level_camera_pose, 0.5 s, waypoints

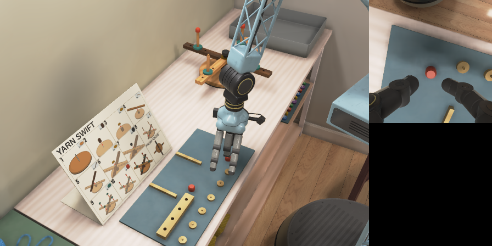R 150 933 956, -1 100 0, -28 0 -96, 34, tips 0 -30 176, 30 123 159, 0 27 178, -30 125 157. Base. Camera 1006, 0 65 76, 100 1 0
R537733489499600500472500404034t500500500i500500500m500500500r500500500 B500500500

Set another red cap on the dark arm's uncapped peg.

R537743489499600500472500404022t500508500i500502498m500494500
